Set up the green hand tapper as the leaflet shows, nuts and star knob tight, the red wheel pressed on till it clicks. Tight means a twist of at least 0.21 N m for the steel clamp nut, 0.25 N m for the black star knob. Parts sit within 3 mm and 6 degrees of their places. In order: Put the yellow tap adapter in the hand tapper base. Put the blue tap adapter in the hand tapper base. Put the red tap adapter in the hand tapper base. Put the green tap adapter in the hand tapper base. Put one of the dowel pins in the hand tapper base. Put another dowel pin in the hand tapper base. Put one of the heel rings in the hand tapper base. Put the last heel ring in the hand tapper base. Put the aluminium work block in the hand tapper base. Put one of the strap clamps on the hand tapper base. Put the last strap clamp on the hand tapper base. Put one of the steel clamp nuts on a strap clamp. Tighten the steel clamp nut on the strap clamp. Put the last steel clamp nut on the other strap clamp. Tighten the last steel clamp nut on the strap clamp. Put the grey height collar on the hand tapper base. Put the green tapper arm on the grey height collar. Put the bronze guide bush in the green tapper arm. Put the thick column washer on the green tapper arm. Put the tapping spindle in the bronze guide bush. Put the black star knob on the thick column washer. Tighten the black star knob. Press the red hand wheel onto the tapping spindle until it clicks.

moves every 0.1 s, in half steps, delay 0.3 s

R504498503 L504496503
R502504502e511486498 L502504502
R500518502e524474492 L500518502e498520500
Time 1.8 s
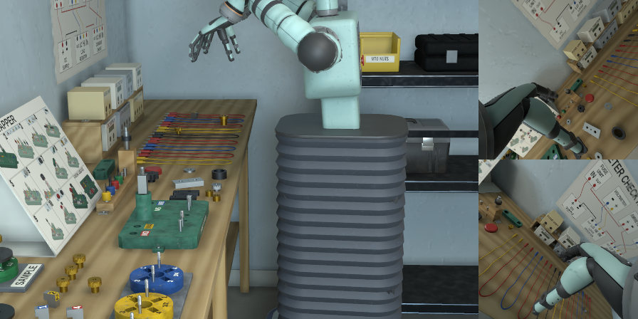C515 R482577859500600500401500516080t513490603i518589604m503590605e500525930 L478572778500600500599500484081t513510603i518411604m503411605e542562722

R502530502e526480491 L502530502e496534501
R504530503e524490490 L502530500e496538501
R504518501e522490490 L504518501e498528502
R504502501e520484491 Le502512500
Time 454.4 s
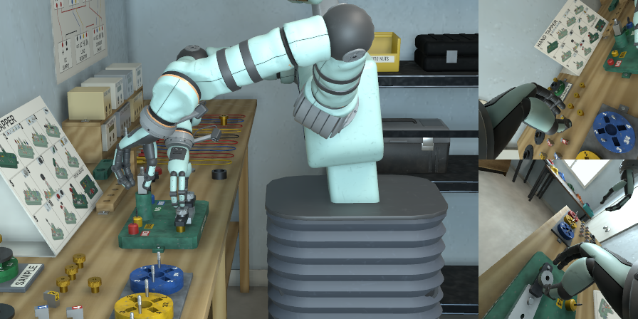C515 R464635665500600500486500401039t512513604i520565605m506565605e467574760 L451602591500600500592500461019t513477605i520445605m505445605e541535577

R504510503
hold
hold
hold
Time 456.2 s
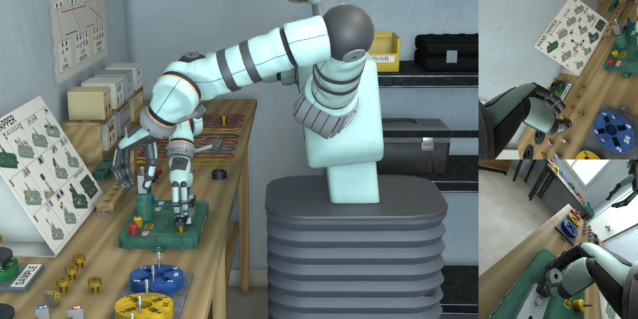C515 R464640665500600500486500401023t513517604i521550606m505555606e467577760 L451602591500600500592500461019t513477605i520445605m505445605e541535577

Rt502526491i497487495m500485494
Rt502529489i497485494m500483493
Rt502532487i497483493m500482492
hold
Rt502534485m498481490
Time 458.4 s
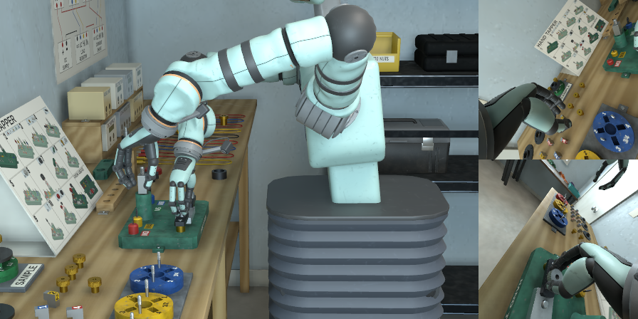C515 R464640665501600500458500409018t510521604i519548605m506554606e467577758 L451602591499600500592501461019t513477605i520445605m505445605e541536577

hold
R486498512
R490498510
R497498507502492502500
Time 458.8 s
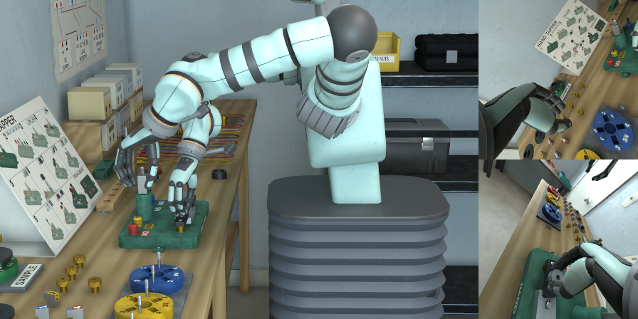C515 R464640665500600500447500415020t509520604i515551605m506554606e467577758 L451602590499600500592501461019t513477605i520445605m505445605e541535577

R501498504502482502500
R501498504502486500500e499490494
hold
hold
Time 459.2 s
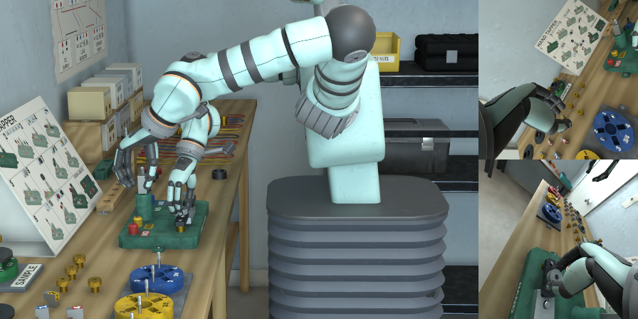C515 R464640665500600500452500412020t510520604i515551605m506553606e467577758 L451602591500600500592500461019t513477605i520445605m505445605e540535577

hold
Rt504526491i502484494m499486493
Rt501510498i501495499m500495498
Rt500499500i500501500m500501500
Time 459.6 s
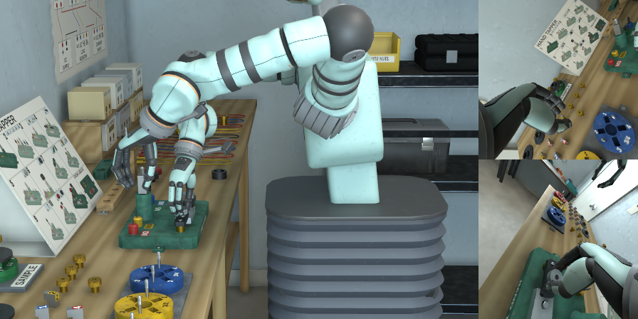C515 R464640665500600501456501410020t510520604i514551605m505553606e467576757 L451602591500600500592500461019t513477605i520445605m505445605e541535577

Rt500499500m500501500
Rt500498500i499501500m500501500
Rt500498500i499502500m500502500
Rt501495499i499506499m500506499
Rt502493500i501512499m500509499
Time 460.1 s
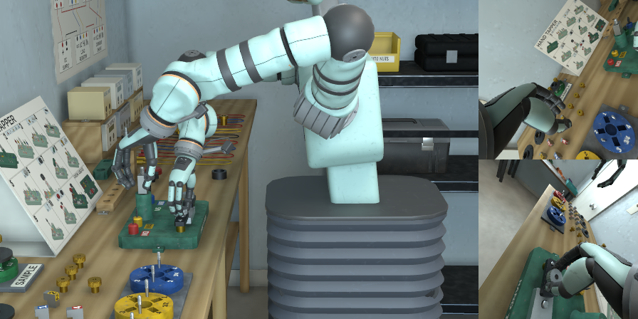C515 R464640665500600501456501410024t510518604i515554606m505556606e467576757 L451602591500600500592500461019t513477605i520445605m505445605e541535577

Rt502497500i503511499
Ri503507500
Ri502502500
Ri503500501
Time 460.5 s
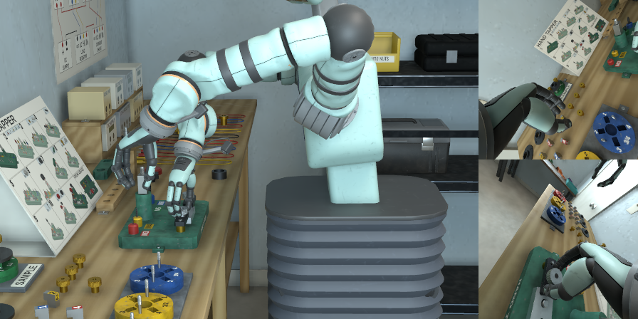C515 R464640665500600501456501410039t512512604i516563605m505564606e467576757 L450602591500600500592500461019t513477605i520445605m505445605e541535577

Rt501501501
Rt501501500
hold
R502494502 L503496505t500502500i500498500m500498500
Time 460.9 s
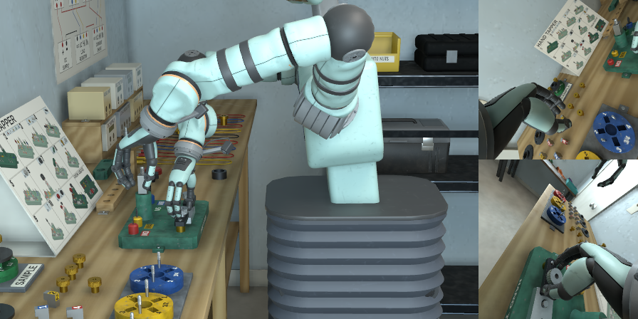C515 R464640665500600501456501410039t512513604i519565606m505565606e467576757 L451602591500600500592500461019t513477605i520445605m505445605e541535577

R502484502 L506500513500506500500t500508500i500492500m500492500
R501472504 L509504526500512500500t500513500i500487500m500487500
R498464520500504500500 L514510543500518500500t500516500i500485500m500485500
R495460540500508500500 L520516559500526500500
R488462567500512500500 L523518573500532500500
